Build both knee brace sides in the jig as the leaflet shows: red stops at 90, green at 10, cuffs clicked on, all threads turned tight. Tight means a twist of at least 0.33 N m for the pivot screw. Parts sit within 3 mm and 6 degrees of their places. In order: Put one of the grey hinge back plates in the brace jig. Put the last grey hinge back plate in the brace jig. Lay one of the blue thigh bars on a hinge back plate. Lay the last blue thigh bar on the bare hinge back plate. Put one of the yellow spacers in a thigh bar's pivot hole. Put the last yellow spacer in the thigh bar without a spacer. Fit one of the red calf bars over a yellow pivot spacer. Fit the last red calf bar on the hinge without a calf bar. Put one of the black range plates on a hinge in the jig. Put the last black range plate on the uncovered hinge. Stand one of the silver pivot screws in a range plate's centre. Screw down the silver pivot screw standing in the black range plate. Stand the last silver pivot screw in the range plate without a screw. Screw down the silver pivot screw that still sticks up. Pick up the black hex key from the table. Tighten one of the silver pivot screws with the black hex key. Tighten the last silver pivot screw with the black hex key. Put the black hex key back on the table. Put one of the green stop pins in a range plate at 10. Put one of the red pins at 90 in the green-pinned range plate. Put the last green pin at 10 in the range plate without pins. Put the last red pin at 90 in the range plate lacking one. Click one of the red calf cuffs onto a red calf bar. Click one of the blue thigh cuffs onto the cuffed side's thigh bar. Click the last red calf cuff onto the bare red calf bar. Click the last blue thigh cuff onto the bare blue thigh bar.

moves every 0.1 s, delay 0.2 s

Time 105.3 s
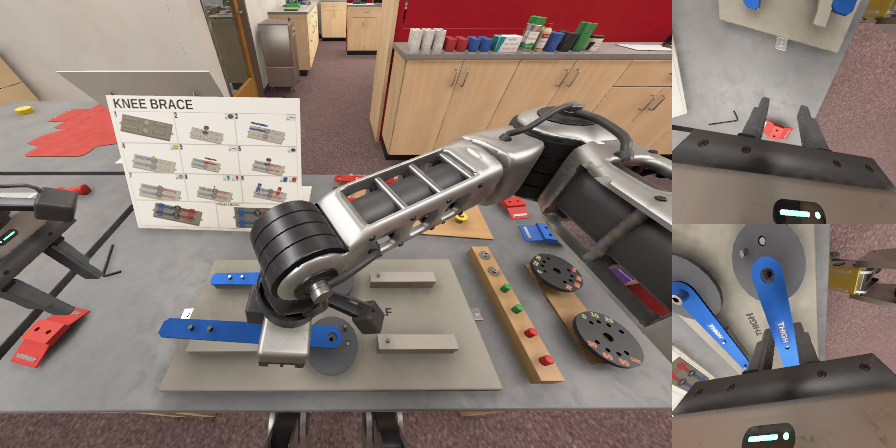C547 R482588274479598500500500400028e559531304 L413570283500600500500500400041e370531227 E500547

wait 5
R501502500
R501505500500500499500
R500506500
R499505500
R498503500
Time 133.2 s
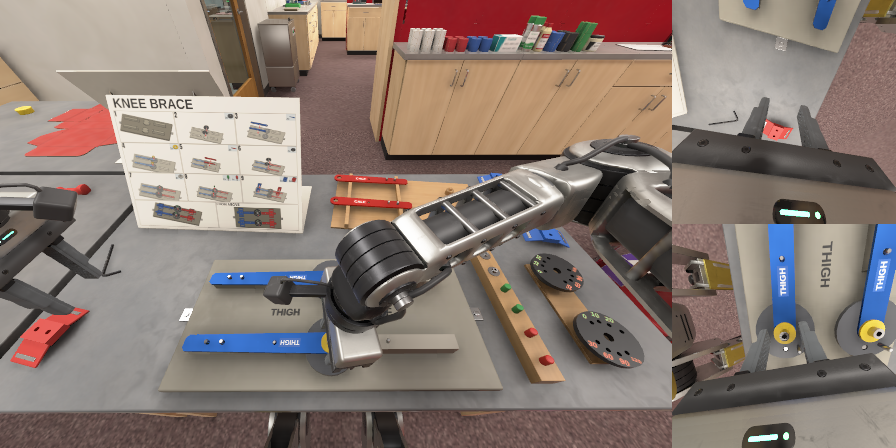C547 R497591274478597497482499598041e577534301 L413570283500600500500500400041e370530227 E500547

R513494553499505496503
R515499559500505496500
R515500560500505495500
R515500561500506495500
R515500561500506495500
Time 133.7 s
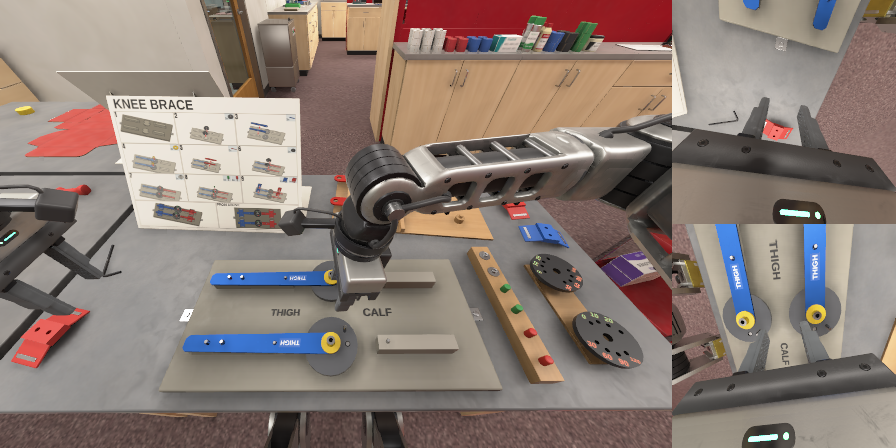C547 R503586297484599497489501599044e584530299 L413570283500600500500500400041e370531227 E500547

R515500560501506495500
R515500560501506495500
R515500561501505495500
R515501561501505495500
R514501560501506496500
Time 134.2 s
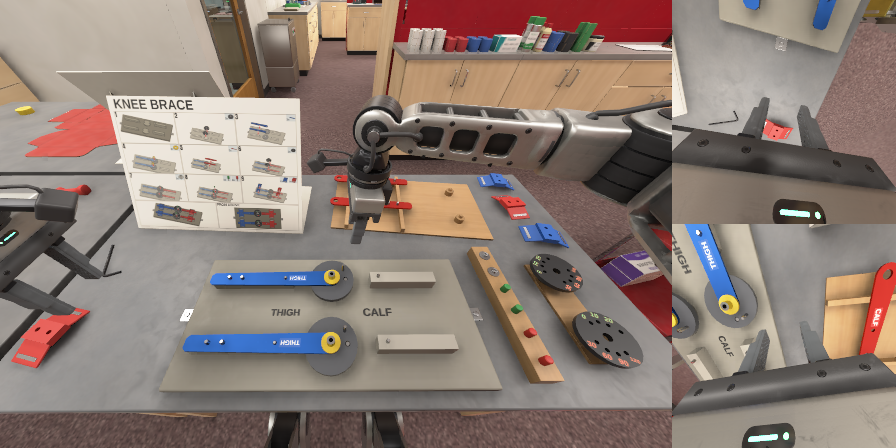C547 R512586330492600498500502600044e580529301 L413570283500600500500500400041e370531227 E500547

R513503555502505496500
R510506546502504496500
R507508532501503497500
R504508519501502498500
R502506509
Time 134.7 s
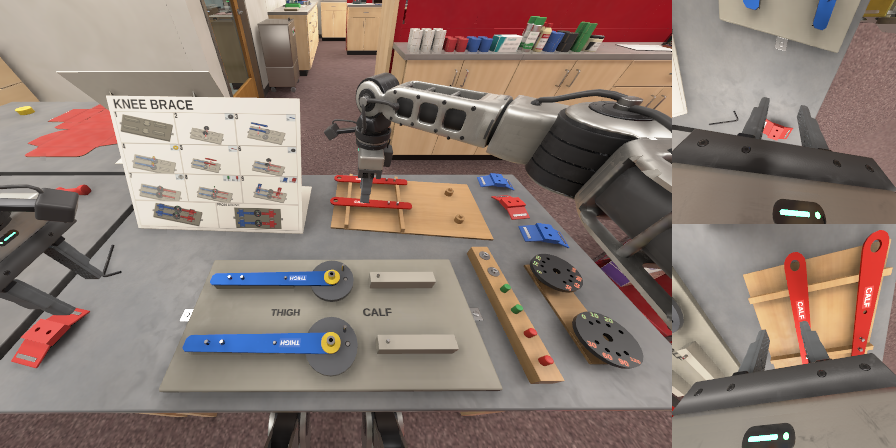C547 R519587359499600499509501600044e564530304 L413570283500600500500500400041e370531227 E500547

hold
hold
hold
hold
hold
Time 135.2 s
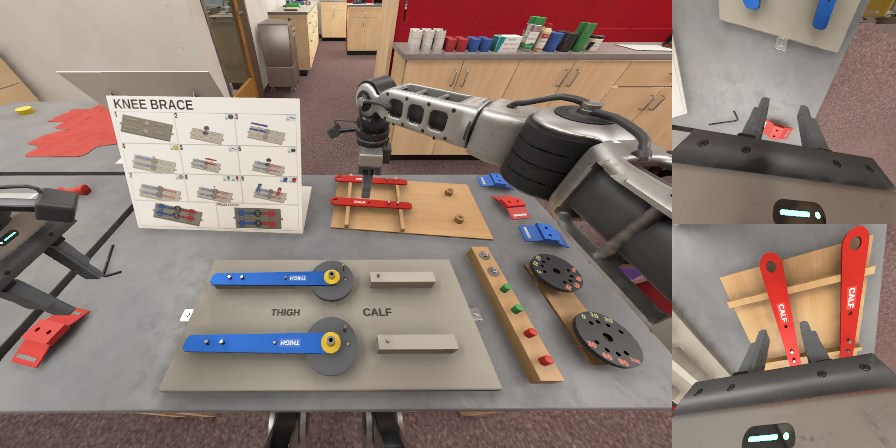C547 R520589362500600500510500599044e562530304 L413570283500600500500500400041e370531227 E500547

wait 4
R500506500
R500512501500500499500
R499521501
R499527500501500499500
R500524500
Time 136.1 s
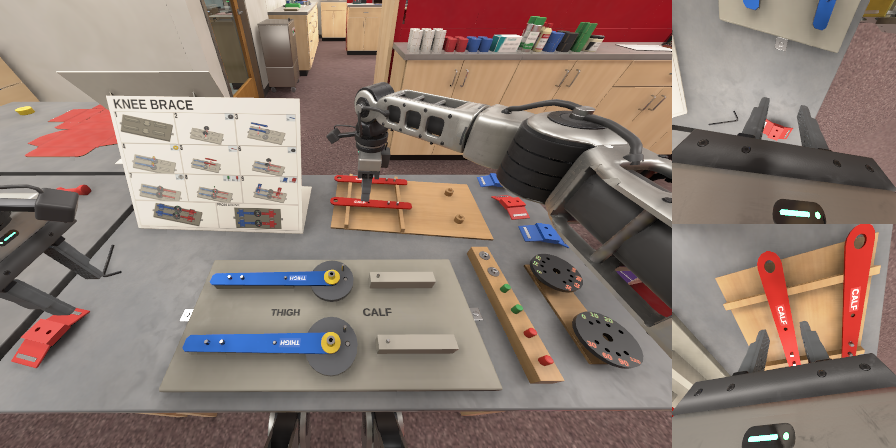C547 R519594362501600500510500599044e561533304 L413570283500600500500500400041e370531227 E500547

R500515500
R500507500
hold
hold
R500500500500500500460
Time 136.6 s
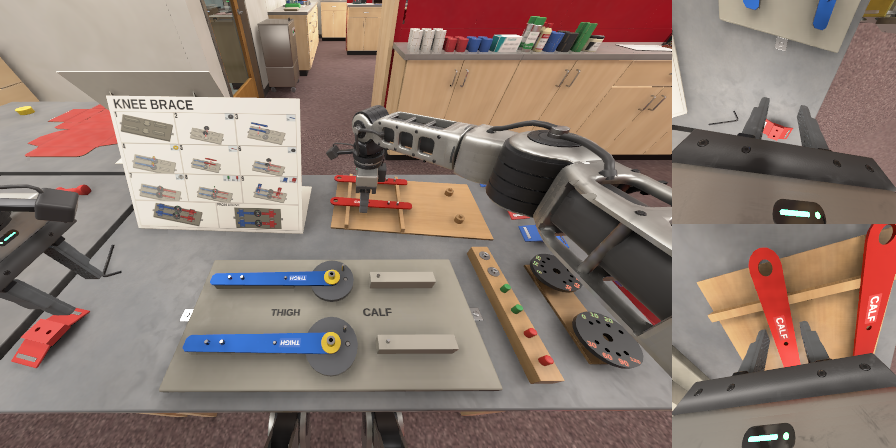C547 R519602362502600500510499599044e560536304 L413570283500600500500500400041e370531227 E500547

R500500500500500500460
R500500500500500500461
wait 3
R500498500
R500494500
R500483500
R500472498
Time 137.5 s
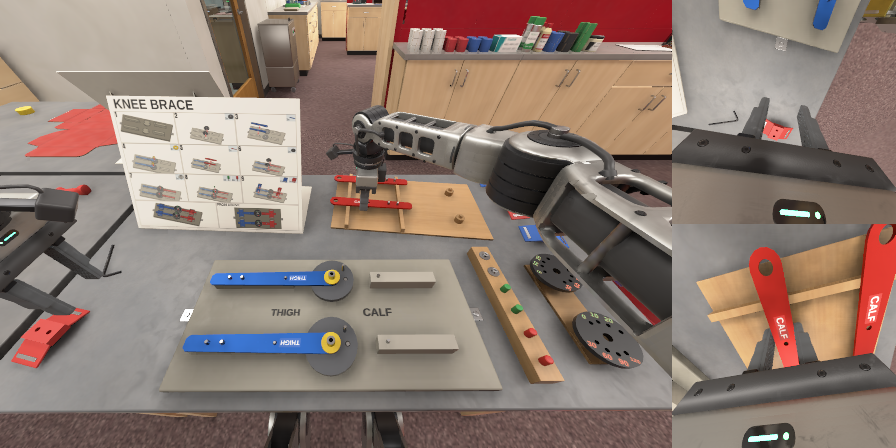C547 R519601362502600500510499599027e560536304 L413570283500600500500500400041e370531227 E500547

R499465489
R499464477499499499500
R498475461499499498500
R497490449499499498500e532488493
R497498440499498497500e528491493
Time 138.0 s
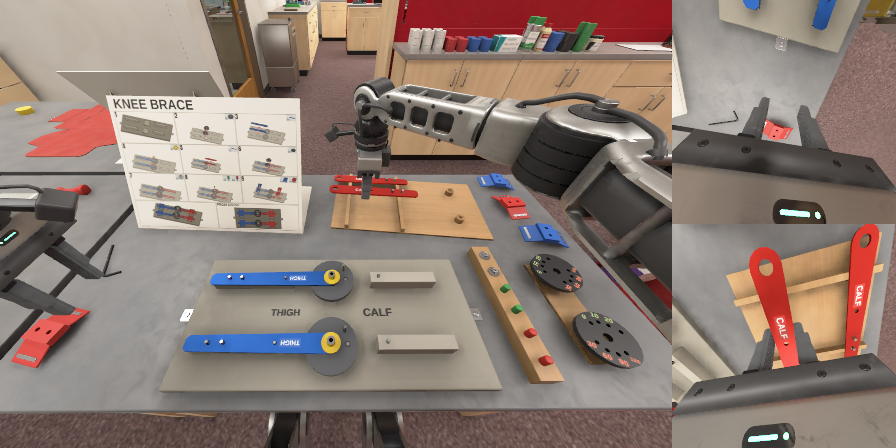C547 R519585355503600501509499600027e570527303 L413570283500600500500500400041e370531227 E500547

R497500436499498495500
R497501434499497493500
R497501434499496492500
R498504442499496492500
R499507453499497493500
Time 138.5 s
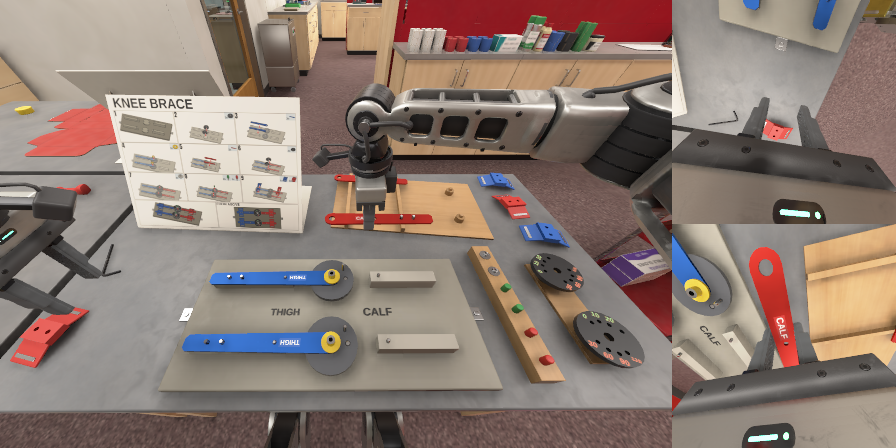C547 R517584322511599501505498600027e580523301 L413570283500600500500500400041e370531227 E500547

R499508468499498495500
R499508482
R500505492499499499500
R500502498
hold
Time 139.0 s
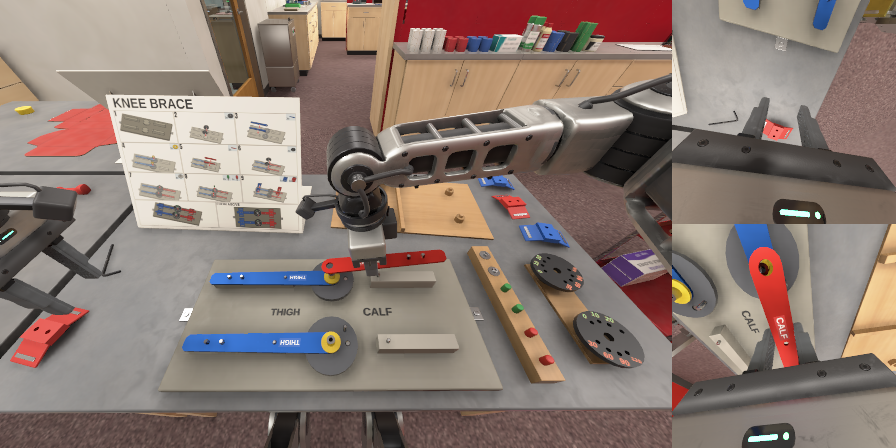C547 R517587303520598501500499600027e577524301 L413570283500600500500500400041e370531227 E500547

hold
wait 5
R500502499500500499500
R500503499500500498500
R500503500
R500502500
